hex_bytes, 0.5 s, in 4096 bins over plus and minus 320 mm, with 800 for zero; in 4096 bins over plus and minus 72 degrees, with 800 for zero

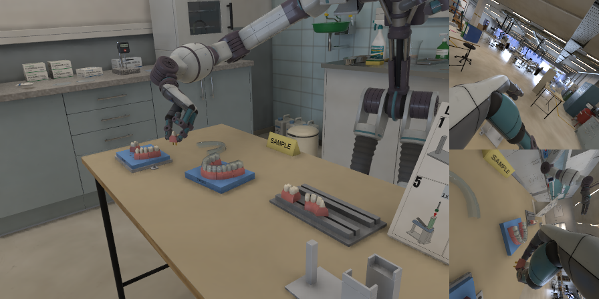R -180 334 1091, -31 76 -57, 88 0 -48, 10, tips 22 36 153, 23 78 155, 9 56 78. L 324 -15 636, -90 40 18, 22 5 98, 119, tips 21 13 152, 30 -130 154, 6 -130 154. Camera 449, -2 34 94, 100 6 0

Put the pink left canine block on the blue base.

83A4657DD7637FD739FFF800800800800800800800800800800800800800800800000800800800800800800800800800
